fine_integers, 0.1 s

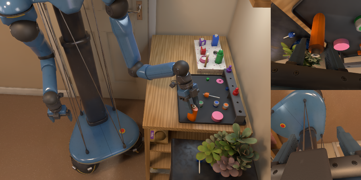R 148 -225 727, -14 2 -99, -35 -94 3, 94. L 530 416 909, 48 12 -87, -24 97 0, 44. Base. Camera 1098 -107 1821, -65 25 -72, 40 91 -5
14769,-22477,72679,30800,-5554,-2193,9400,52953,41582,90920,-3220,26017,864,4366,0,0,0

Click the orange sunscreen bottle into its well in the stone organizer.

14780,-22472,72658,30801,-5554,-2190,9400,52998,41610,90906,-3224,25994,880,2266,-1,-3,0
